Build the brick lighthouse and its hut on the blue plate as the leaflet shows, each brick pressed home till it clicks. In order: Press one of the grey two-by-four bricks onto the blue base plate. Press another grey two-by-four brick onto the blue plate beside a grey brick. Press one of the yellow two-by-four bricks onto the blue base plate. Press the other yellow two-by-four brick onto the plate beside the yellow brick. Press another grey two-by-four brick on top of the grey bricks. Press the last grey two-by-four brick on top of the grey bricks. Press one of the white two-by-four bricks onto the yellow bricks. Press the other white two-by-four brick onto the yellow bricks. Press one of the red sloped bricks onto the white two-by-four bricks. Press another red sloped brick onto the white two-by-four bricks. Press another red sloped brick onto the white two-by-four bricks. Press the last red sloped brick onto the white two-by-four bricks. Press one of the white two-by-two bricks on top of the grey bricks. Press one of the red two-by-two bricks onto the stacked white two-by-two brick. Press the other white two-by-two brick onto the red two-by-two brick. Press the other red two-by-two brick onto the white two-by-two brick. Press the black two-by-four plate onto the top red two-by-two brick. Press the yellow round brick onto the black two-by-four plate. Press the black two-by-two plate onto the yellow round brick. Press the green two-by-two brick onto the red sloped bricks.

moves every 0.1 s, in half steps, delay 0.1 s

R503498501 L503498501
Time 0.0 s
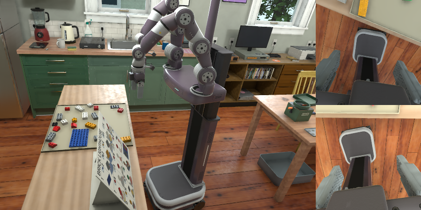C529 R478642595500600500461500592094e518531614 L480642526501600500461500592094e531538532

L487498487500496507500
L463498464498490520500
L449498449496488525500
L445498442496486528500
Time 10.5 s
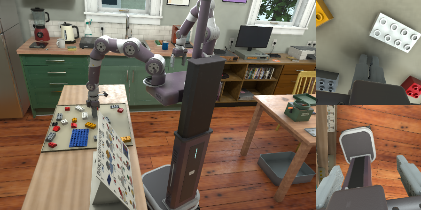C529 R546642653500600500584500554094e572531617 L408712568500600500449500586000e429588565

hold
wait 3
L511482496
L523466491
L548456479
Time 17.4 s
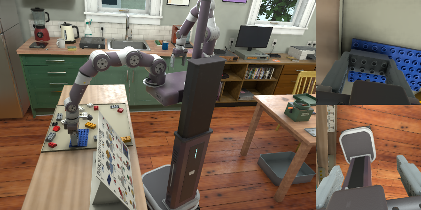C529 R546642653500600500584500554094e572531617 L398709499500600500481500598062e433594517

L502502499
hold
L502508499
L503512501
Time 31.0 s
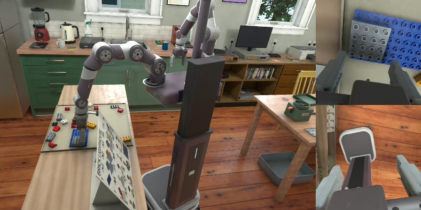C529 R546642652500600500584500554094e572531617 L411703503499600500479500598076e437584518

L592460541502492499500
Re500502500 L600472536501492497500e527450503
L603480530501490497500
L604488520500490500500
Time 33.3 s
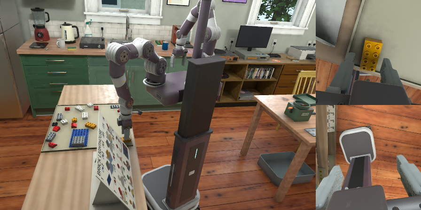C529 R546642652500600500584500554094e573532616 L467705511500600500463500593046e457579500

L499526503
L501522502
L501514502
L501506502
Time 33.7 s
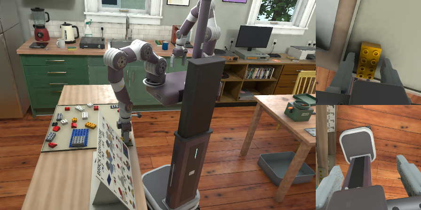C529 R546642652500600500584500554094e573532616 L466711511500600500463500593046e455585500

hold
hold
L503498501500502500460
L503500501500502500460
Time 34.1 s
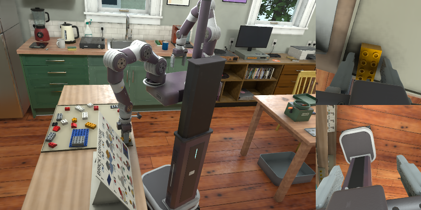C529 R546642652500600500584500554094e573532616 L466712511500600500463500593046e455586500

L501500502500500500460
L501500502500500500490
L501500502500500500490
L501500502500500500490
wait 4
L492484502500498500500
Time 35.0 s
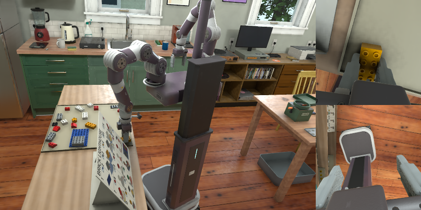C529 R546642652500600500584500554094e573532616 L466712511500600500463500593030e455586500

L481470504500494500500
L465464507500482500500
L451468511500472500500
L443472513501466502500
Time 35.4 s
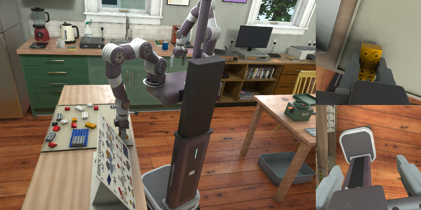C529 R546642652500600500584500554094e573532616 L461706512500600500455500589030e453581504

L437476511501464502500
L437480511501464502500
L436482510501464502500
L436486510501464502500
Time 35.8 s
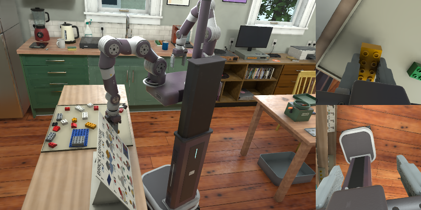C529 R546642652500600500584500554094e573532616 L447702514500600500433500574030e446575513

L436486510501464502500
L436488510500462500500
L437488511500462500500
L435490513500464500500
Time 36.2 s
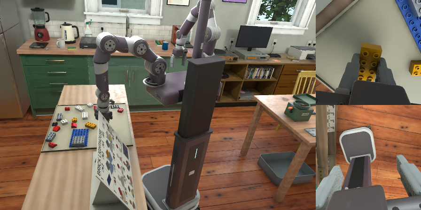C529 R546642652500600500584500554094e573532616 L433699516500600500415500553030e442573520

L434490511501464502500
L434492511501462502500
L434494511501462502500
L434496511500462500500
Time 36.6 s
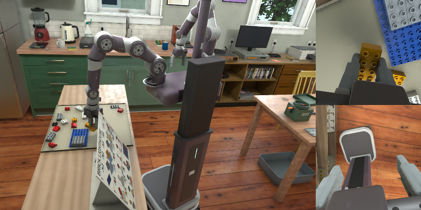C529 R546642652500600500584500554094e573532616 L419698518500600500404500529030e438573526

L433496512499462503500
L435500513499464503500
L439502510501464502500
L441506509501466502500
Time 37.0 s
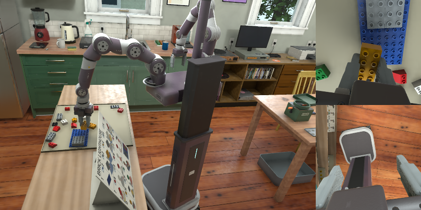C529 R546642653500600500584500554094e573532616 L405698521500600500400500501030e434577530

L447512508501470502500
L460518507500480500500
L475520505498488501500
L489514502
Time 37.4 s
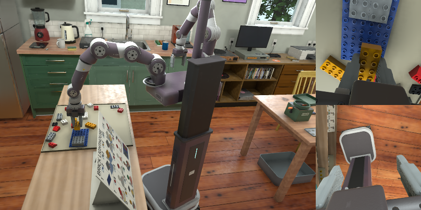C529 R546642653500600500584500554094e573532616 L394702522501600500402501483030e430584533

hold
L503498501501500502500
hold
hold
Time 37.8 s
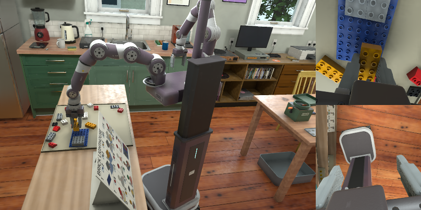C529 R546642653500600500584500554094e573532616 L393703522500600500402500481030e429586533

L503510498
L504522495
L505526497
L503524498
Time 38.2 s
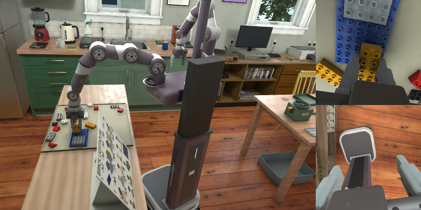C529 R546642653500600500584500554094e573532616 L394706522500600500402500481030e429588532

L503516501
L503510501
hold
L501500502
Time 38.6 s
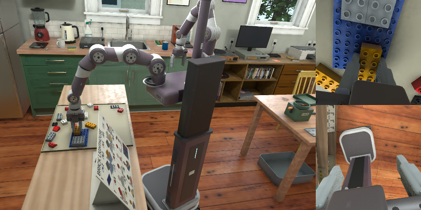C529 R546642653500600500584500554094e573532616 L394710522500600500402500481030e428592532

L502500499
hold
L502506499
L502512499
L502518499
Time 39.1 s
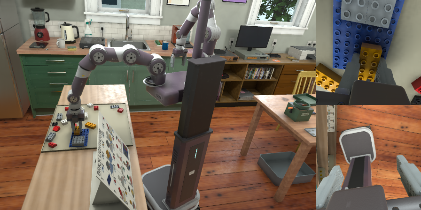C529 R546642653500600500584500554094e573532616 L394710522500600500402500481030e428592532

L502522499
L502524499
L502524499
hold
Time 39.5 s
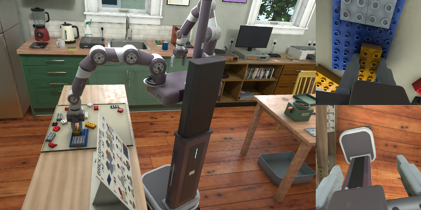C529 R547642653500600500584500554094e573532617 L394710522500600500402500481030e428593532

hold
hold
L502512499
L502500499500500500514
L502498499
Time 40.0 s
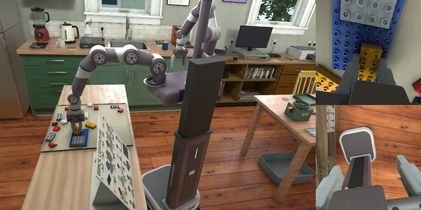C529 R547642653500600500584500554094e573532617 L394711522500600500402500481030e428593532

R502498499
hold
L505492501
L505478504500504500500
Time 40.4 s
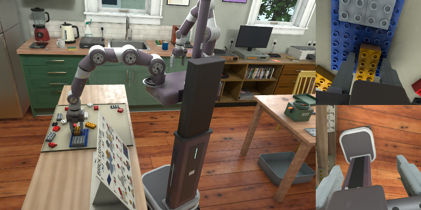C529 R546642652500600500584500554094e573532616 L394711522500600500402500481044e428593532

L506462506500508500500
L513452513500518500500
L520450523500528500534
L529460534500534500500
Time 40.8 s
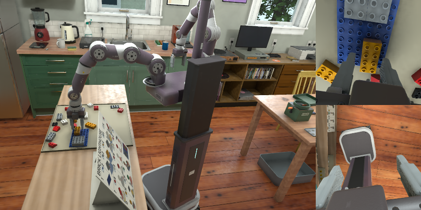C529 R546642652500600500584500554094e573532616 L395704523500600500401500488044e429586533

L536474541500538500500
L539488547502538499500
L539500547501538497500
L535510544499536498500
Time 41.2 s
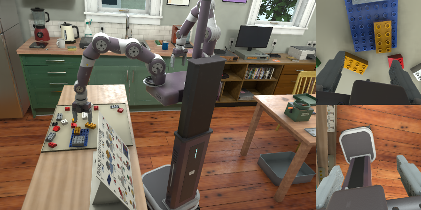C529 R546642653500600500584500554094e573532616 L402698531499600500401499515078e431577538

L532518539500532500500
L523524528500522500500
L516528516500512500500
L507518508502506499500
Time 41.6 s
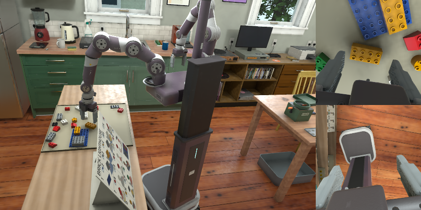C529 R546642653500600500584500554094e573532616 L408702539500600500407500536078e431578543

L504504502
hold
hold
hold
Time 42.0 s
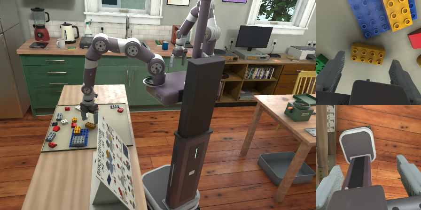C529 R546642652500600500584500554094e573532616 L408704540500600500408500539078e430580544

hold
L502510499
L502520496
L503526498
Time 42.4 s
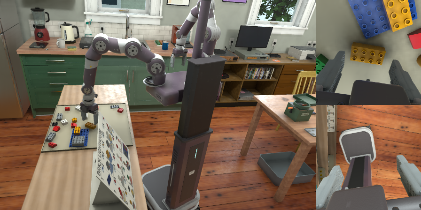C529 R546642653500600500584500554094e573532616 L408705540500600500408500539078e430581544

L503526498
L503522501
L503516501
hold
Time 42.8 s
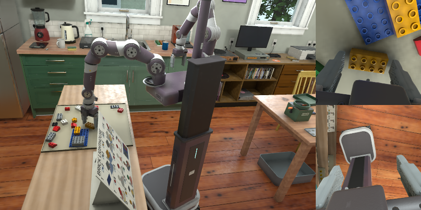C529 R546642652500600500584500554094e573532616 L409711540501600500408500539078e428586543

hold
L502498499498500501460
L502498499498500501460
L503500501500500500460
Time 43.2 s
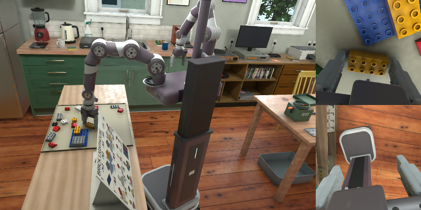C529 R546642653500600500584500554094e573532616 L408712540500600500408500539064e428587543

L503500501500500500490
L503500501500500500490
L503500501500500500490
hold
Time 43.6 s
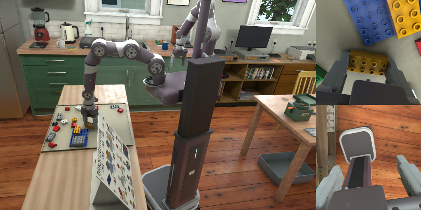C529 R546642652500600500584500554094e573532616 L408712540500600500408500539062e428587543

hold
hold
hold
L502484499500504500500
L502468499500510500500
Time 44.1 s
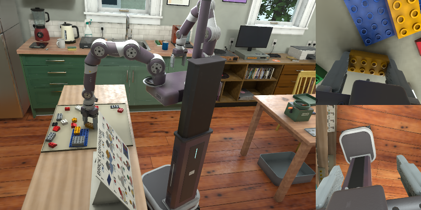C529 R546642652500600500584500554094e573532616 L409712540500600500408500539062e428587543

L500460496500518500500
L499462491500528500500
L497466488500534500500
L498472485500536500500
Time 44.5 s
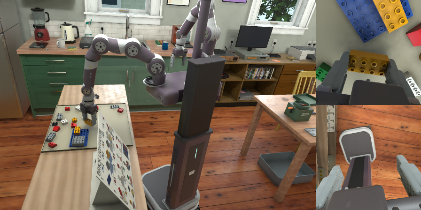C529 R546642653500600500584500554094e573532616 L408704539500600500416500554062e430581543

L497476483500536500500
L493478481500536500500
L492480479500536500500
L493484476500534500500
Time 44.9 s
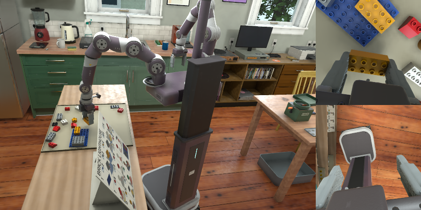C529 R546642652500600500584500554094e573532616 L407700535500600500433500574062e432577540

L492488475498534501500
L491494473498536501500
L491498473500536500500
L492502475500536500500
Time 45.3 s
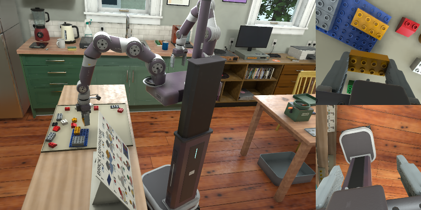C529 R546642653500600500584500554094e573532616 L404698529500600500455500589062e433576537

L493508476498534501500
L493512476498530501500
L495518484498522501500
L498520489500512500500
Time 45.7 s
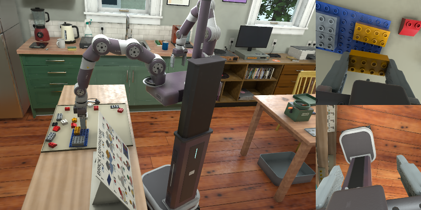C529 R546642652500600500584500554094e573532616 L403700524500600500477500597062e432579533

L501512495500506500500
hold
hold
hold
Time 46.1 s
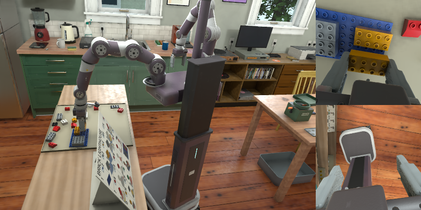C529 R546642652500600500584500554094e573532616 L402703523500600500481500598062e431582532

hold
L501506502
L499514503
L499518503
L498520501
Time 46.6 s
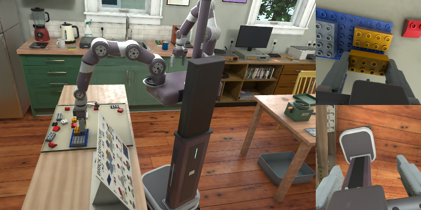C529 R546642652500600500584500554094e573532616 L402704524500600500481500598062e431583532

L500518500
L500514500
L500508500
L503506501
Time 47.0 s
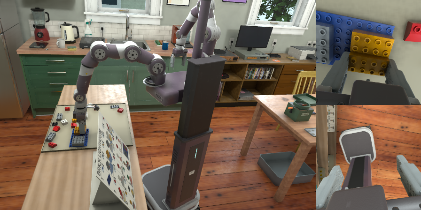C529 R546642652500600500584500554094e573532616 L401709524500600500481500598062e430587532

L503504501
L501500502
L500500500
L501502497
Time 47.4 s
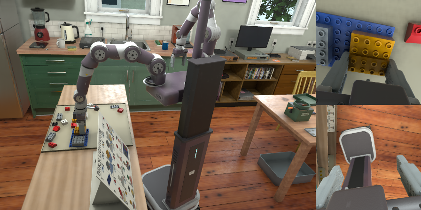C529 R546642653500600500584500554094e573532616 L401709524500600500481500598062e429588532

L502506499
L503510501
L503516501
L503522501
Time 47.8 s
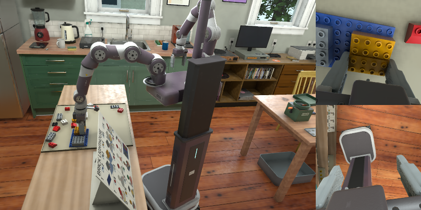C529 R546642653500600500584500554094e573532616 L401710524500600500481500598062e429589532

L503524501
L503522501
L503524501
hold
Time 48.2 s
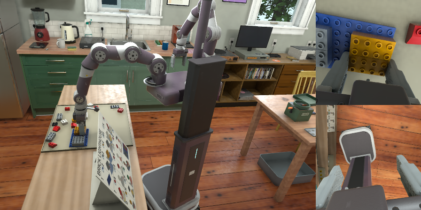C529 R547642653500600500584500554094e573532616 L401710524500600500481500598062e429590532

hold
L503510501
L503500501500500500514
L503498501
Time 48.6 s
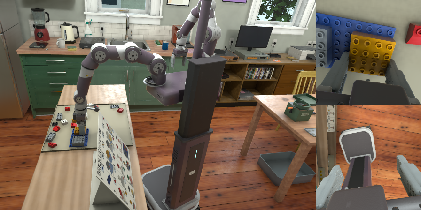C529 R546642653500600500584500554094e573532616 L401711524500600500481500598065e429590532

hold
hold
L505492501
L503480501
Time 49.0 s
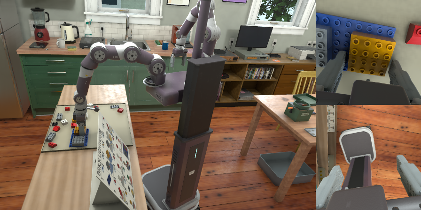C529 R546642653500600500584500554094e573532616 L401710524500600500481500598076e429589532

L500464500
L502456499
L503456501
L503472501
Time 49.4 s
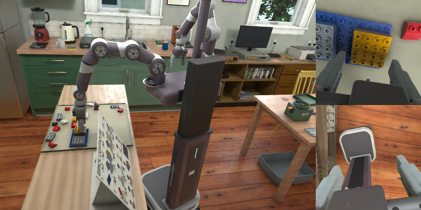C529 R546642652500600500584500554094e573532616 L401703524499600500481500598076e431584533

hold
hold
hold
B499502495
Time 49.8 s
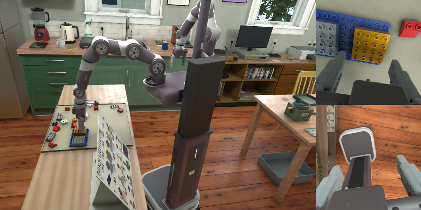C529 R546642652500600500584500554094e573532616 L401701524500600500481500598076e432581533

B498508482
B496516464
B494523449
B493528440
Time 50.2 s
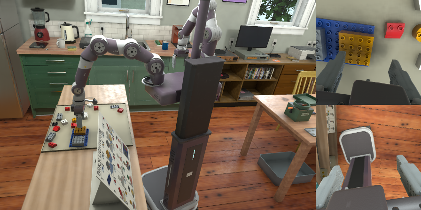C529 R550642650500600500588500547094e573532613 L396701532499600500488500599076e428581537

B493529438
B494527442
B495521453
B497513470
